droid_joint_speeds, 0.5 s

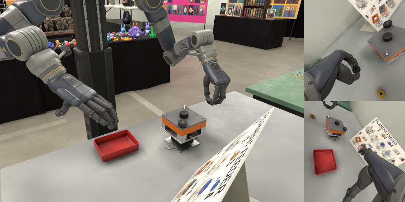R joints 77 59 -88 110 70 -66 -15, 439 -220 167, 0 0 -100, 73 68 0, 96, tips 15 -36 106, 21 130 107, 4 131 108, -13 131 105, -30 124 85. L joints 79 30 -82 111 27 -76 9, 459 248 118, -1 -2 -100, -99 10 1, 21, tips 15 -26 124, 24 -62 125, 6 -62 125, -10 -42 56, -22 -42 51. Torso joints 640. Base. Camera 955 -346 472, -75 49 -44, 55 84 0

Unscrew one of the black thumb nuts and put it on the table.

[0.00, 0.00, 0.00, 0.00, 0.00, 0.00, 0.00, 0.00, 0.000, 0.000, 0.000, 0.000, 0.000, 0.000, 0.000, 0.000, 0.000, 0.000, 0.000, 0.000, 0.000, 0.000, 0.000, 0.13, 0.17, -0.07, -0.48, 0.73, 0.34, -1.04, 0.93, 0.000, 0.000, 0.000, 0.000, 0.000, 0.000, 0.000, 0.000, 0.000, 0.000, 0.000, 0.000, 0.000, 0.000, 0.000, 0.000, 0.000, 0.000, 0.000]
